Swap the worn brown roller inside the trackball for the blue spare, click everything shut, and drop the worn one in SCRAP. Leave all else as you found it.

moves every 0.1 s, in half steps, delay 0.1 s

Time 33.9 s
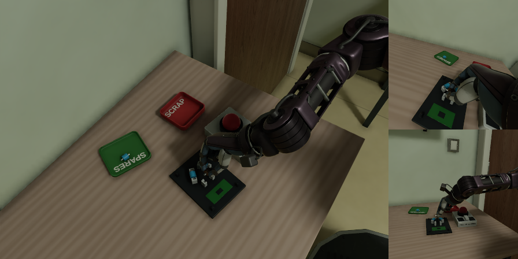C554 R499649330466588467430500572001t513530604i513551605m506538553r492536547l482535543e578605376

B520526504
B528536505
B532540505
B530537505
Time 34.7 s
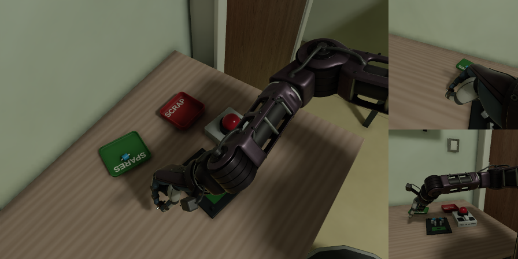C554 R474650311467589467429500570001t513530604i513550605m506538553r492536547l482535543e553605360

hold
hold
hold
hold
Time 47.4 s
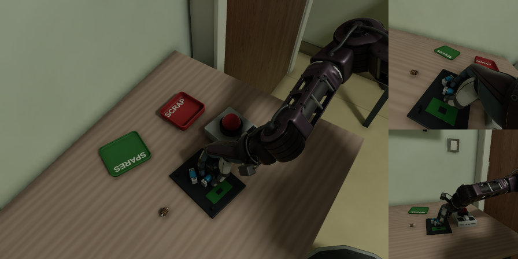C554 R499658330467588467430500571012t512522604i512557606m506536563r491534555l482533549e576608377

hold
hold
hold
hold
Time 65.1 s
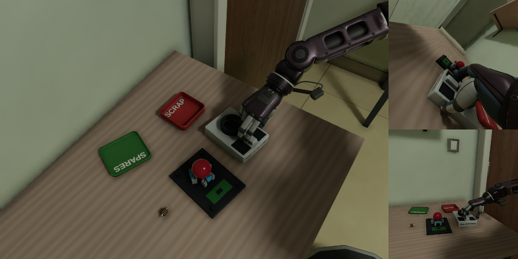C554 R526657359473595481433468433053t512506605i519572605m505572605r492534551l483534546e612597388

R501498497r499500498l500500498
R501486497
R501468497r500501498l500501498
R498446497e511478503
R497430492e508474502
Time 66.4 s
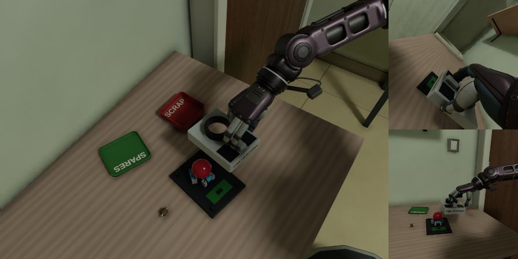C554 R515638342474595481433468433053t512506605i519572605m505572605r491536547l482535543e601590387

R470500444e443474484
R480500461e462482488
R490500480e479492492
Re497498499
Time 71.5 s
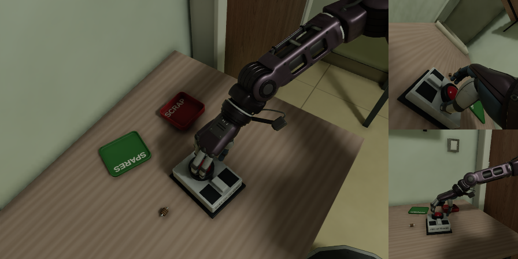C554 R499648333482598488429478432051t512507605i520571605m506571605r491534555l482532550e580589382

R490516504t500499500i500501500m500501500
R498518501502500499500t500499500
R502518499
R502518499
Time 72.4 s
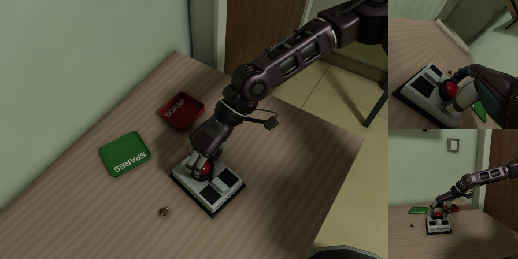C554 R497651334482598488430478432051t512507605i520571605m506571604r491534555l482532550e578593380

R501492497502500496500i501513500m499515501
R507486493500500500500m499516501
R519484488498500504500i499502500m500504500
R530490484495500508500i499498500m501497500e523492511
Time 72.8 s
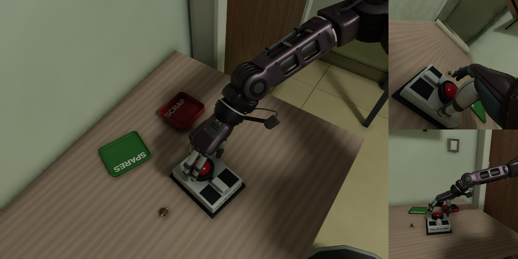C554 R498649334482598488430479432074t512498605i521584605m505586606r491534555l482532550e579592381

R535496481493498511500e530494514
R536500478493498511500e531500512
R532502480492498510500
R524506485494500506500m500499500
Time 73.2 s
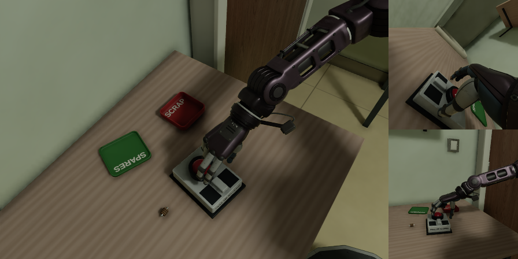C554 R504649330476595483432471433072t512497605i520581605m506582606r491534555l482532550e584591383

R515514491498500504500
R507520493
R504522495
R501522497
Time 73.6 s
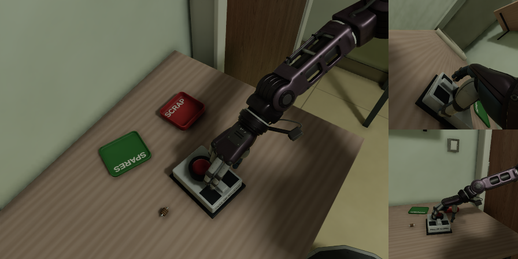C554 R507652329473594481433468433071t512497605i520581605m506582606r491534555l482532550e586592384

R501518497
R501512497
hold
hold
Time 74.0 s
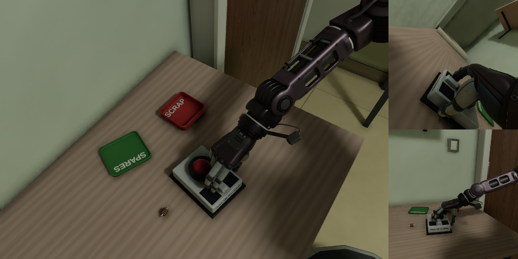C554 R507655329473595481433468433071t512497605i520581605m506582606r491534555l482532550e586595384

Rt500505500i500493500m500495500
Rt500511500i500487500m500489500
Ri500488500m500489500
Rt500510500i501500500m500490500
Rt500502500i500498500m500499499
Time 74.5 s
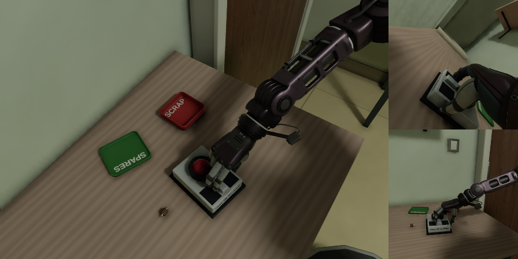C554 R507655329473595481433468433057t512504605i520573605m506574606r491534555l482532550e586595384

Rt501513500i499493500m499495499r500500498l500501499
Rt501522498i499486500m499490498l501500498
Rt502525497i499485499m499487498r500500497
Rt502526496i499485498m500486497l501500498
R502498499498500501500r500500498l500500498
R502496499i499485499r500500498l500500498
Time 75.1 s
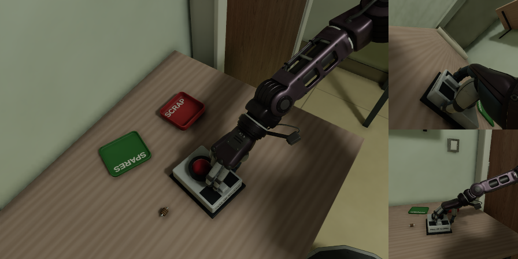C554 R507655329474595482433468433054t513506605i520572605m505573605r492534553l483533547e586595384

Rr500500498l500500498
hold
Rr500500498l500501498
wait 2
Rt500513499i499493500m500494499
Rt499500500i500500501m500499500r500500501l500499501
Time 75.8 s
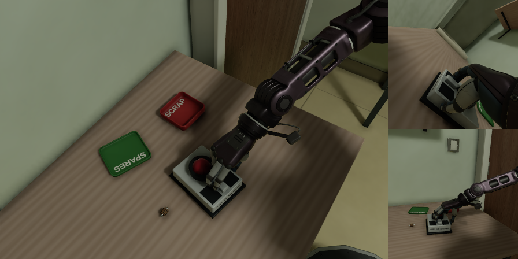C554 R507655329473594481433468433054t513506605i520572605m506572605r492533549l482534544e586595384

Rt500498500i500502500m500502500
Rt500496500i500504500m500504500
Rt500495500i500506500m500506500r500500501l500500501
Ri500505500r500500503
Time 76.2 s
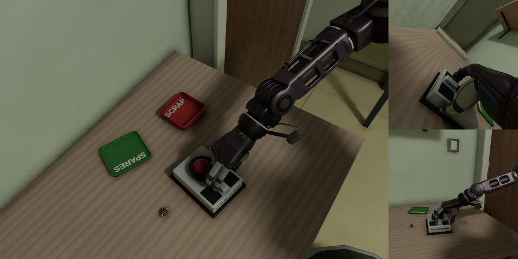C554 R507655329473594481433467433059t513503605i520574606m506575605r492533550l482533545e586595384

Rt500498500l501500501
Rr500501503l501500501
R501494497t500495500i500506500m499506500r500501503l500500501
R501482497r500500502l500500501
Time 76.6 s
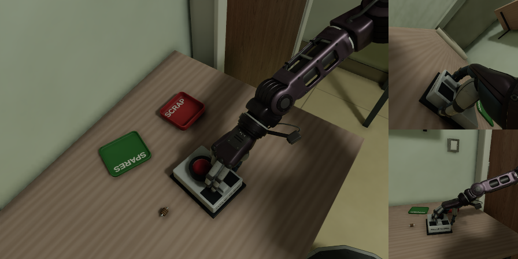C554 R507655329473594481433467433068t512499605i520579606m506579605r492533553l482533546e586595384

R501466497r500500502l500500501
R501454497l500500501
R501452497l500500501
R501458497l500500501
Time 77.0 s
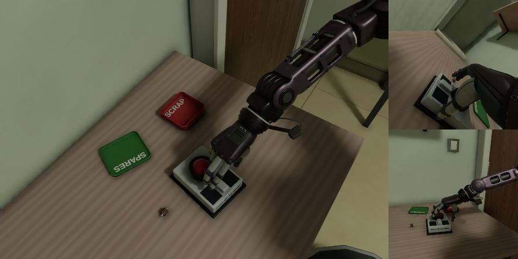C554 R507649329473594481433467434079t512494604i520585606m505585605r492534555l482533547e587592384

R501472497l500500501e506482501
Rl500500501
Rl500500502
hold
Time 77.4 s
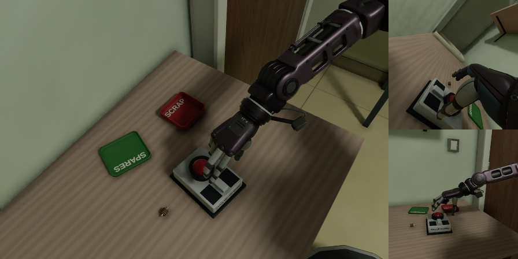C554 R507643329473594481433467433079t512494604i520585606m505585605r492534556l482533549e588589384

hold
hold
Rt500499500i498501500m500495500
Rt500498499i496502499m499476494
Rt500497499i494503499m499457477
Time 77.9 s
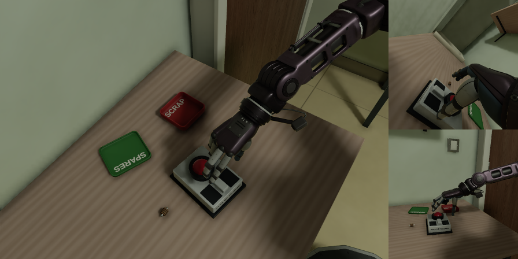C554 R507643329473594481433467433079t512493604i520585606m505584605r492534556l482533550e588589384

Rt501497499i495504498m500460463
Ri498504499m499476467
Ri498503499m500493480
Rt500499500i498501500m501498491
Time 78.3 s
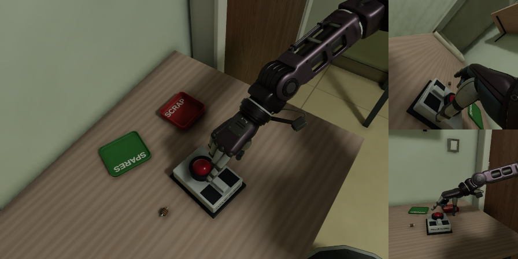C554 R507643329473594481433467433061t513490603i514589604m504538569r492534556l482533550e588589384

Rm501499495
Rt500509501i499495501
R497498495499504498500t500512501i500488501
R491498494498512497500t500515501i500488501
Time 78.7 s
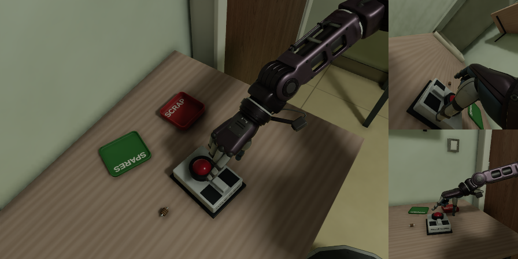C554 R507643329473594481433467434054t513494604i513584605m505537563r492534556l482533550e588589384

R486500492494520494500t500512500i500491499
R482500490493524493500t500513500i500492499e484488493
R478500488491530489500t500513500i500490500
R475498487489534490500t500512500i500488500
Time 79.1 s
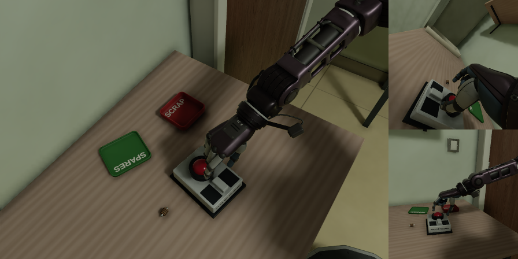C554 R504643327475595480423468445031t513510605i513571605m505536562r492534556l482533550e585585383

R474496488489536490500t499500500i500498500
R474498488489536490500t500508498i500490498m500500499r500500499l501500499
R472498489489536490500t500502500i500495500m500501500r499500500l501500500
R473500491488536491500t500503500i500496500m500500501r499500500
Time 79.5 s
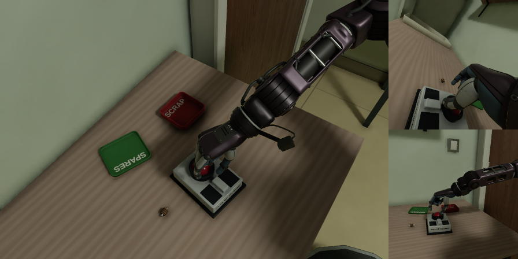C554 R499643325477595479410471468018t513518604i513561605m505536562r492534555l482533550e582592382

R474500488486536490500t500504500i500496500m499500500r500500499
R474498488488536489500t501515496i502486496m500500498r500500498l500500498
R474498488489536490500t500504499i500496499m500500499r501500500l500500499
R475500487489536490500t499496501i499504501m500500501r500500501l500500501
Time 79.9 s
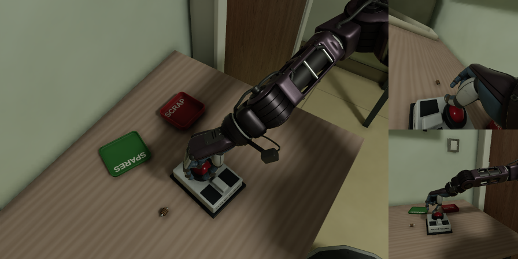C554 R493643323479595476403477494004t513527603i514551603m505537561r491534554l482533549e576597379

R477500489489536490500t499491502l500500501
R475498487489534490500
R474500488489534490500e463500474
R474500488491536489500
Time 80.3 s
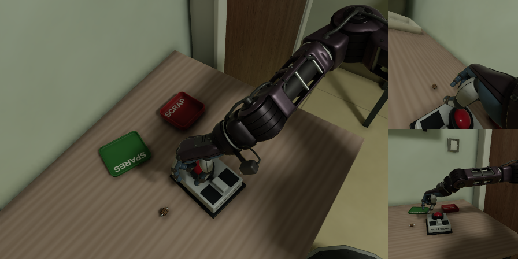C554 R488643321479594474403484520015t512520604i513558605m505537563r492534556l482533550e570600375

R474498488491536489500
R475500487488534489500
R478500488489532490500e466492472
R482504490492528491500
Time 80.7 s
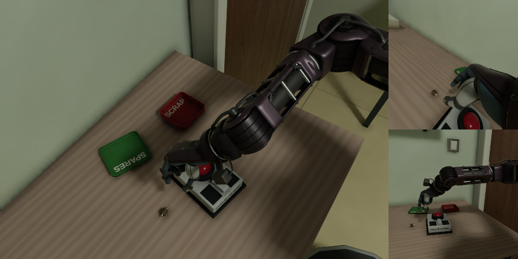C554 R482643319480594471411494544015t512520604i513558605m505537563r492534556l482533550e562600370

R486514492494522494500
R490530495495514496500
R495538496499508498500
R498536497
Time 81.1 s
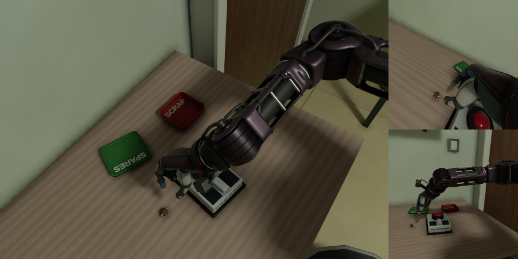C554 R479647318480593470417500557015t512520604i513558605m505537563r492534556l482533550e557600365

R502524496
hold
hold
hold
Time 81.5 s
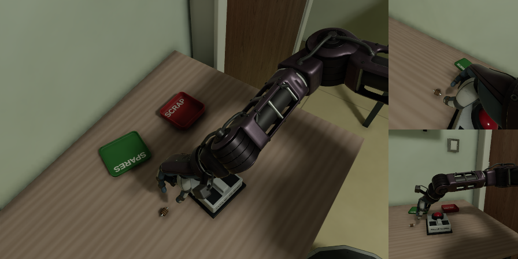C554 R479651318479593471418500557015t512520604i513558605m505537563r492534556l482533550e557603364

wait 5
R502498499
hold
hold
hold
R494508490t500503500i500497500
R488516481t501508499i501492499m500500498r500500498l500500499
R482524476t500503500i500497500m500500499r500500499l501500500
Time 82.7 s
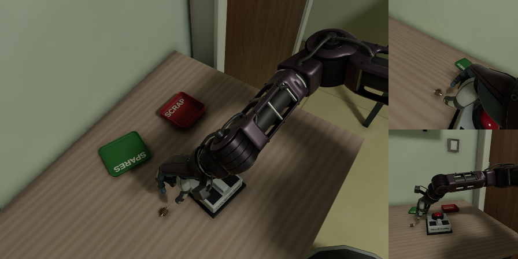C554 R478652317480593471418500557013t512521604i513557605m505537563r492534556l482533550e557604364

R481526474t500499500i500501500m501500500r500500501
R485526479m500500501r500500501l500500501
R492526486t500503500i500496500e492508486
R497524492i500496500
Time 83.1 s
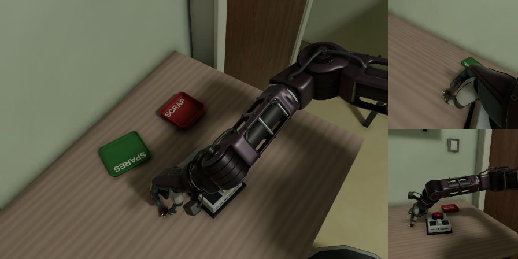C554 R475658313480593471418500557012t512522604i513556605m505537562r492534556l482533550e553607359

R501518497i500495500
R502512499t500504500i500495500
Ri500495500
Rt500499500i500499500
